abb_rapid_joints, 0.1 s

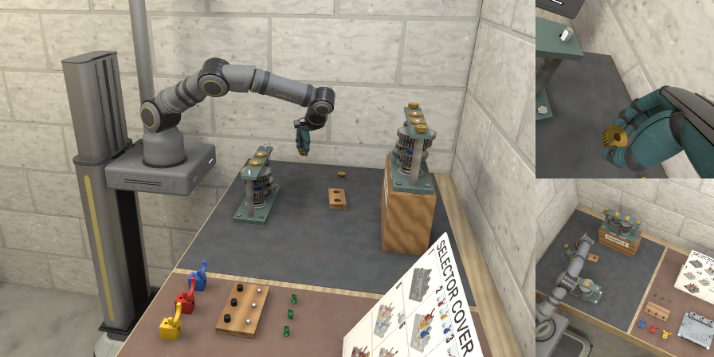R joints 24 53 39 64 4 86 -114, 514 65 962, 1 0 -100, -49 87 0, 21, tips 13 22 104, 20 55 106, 5 54 105. Torso joints 555. Base. Camera 681 -1293 1478, -19 89 -41, 98 21 0
MoveAbsJ [23.8,52.7,39.0,64.2,3.7,85.8,-113.8], vmax, fine, tool0;
g_MoveTo 20.5;
Set_thumb [12.7,21.7,104.5];
Set_index [19.9,55.4,105.8];
Set_middle [5.0,54.2,104.8];
Set_torso [555.0];
Set_base [0.0,0.0,0.0];

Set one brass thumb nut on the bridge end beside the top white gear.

MoveAbsJ [24.3,50.4,40.7,66.2,0.8,92.5,-121.7], vmax, fine, tool0;
g_MoveTo 5.4;
Set_thumb [15.1,41.9,98.4];
Set_index [18.0,42.0,101.6];
Set_middle [4.7,46.3,101.8];
Set_base [0.0,-0.1,0.0];
